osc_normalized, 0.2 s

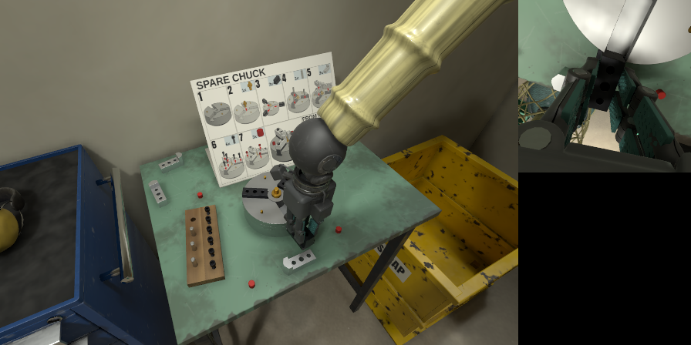R 531 -176 87, 4 0 -100, 0 -100 0, 24. Camera 297 52 582, 61 -34 -71, -52 -85 -4

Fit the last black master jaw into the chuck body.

[0.018, -0.006, -0.006, 0.002, 0.013, -0.071, 1.00]
